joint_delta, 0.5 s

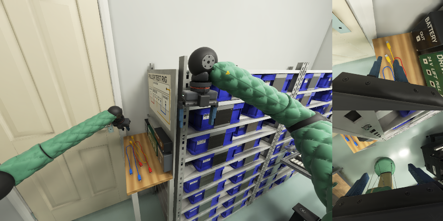R joints 95 49 -57 130 -63 115 -93, 510 -188 1269, 0 0 -100, 0 -100 0, 110. L joints 72 38 -63 93 58 -80 36, 954 172 1025, 50 -13 -86, -23 -97 1, 32. Torso joints 655. Camera 156 -15 1455, 93 -15 -34, -16 -99 0

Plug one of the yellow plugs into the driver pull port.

R500500500501500499501500 L500395468370368431741500
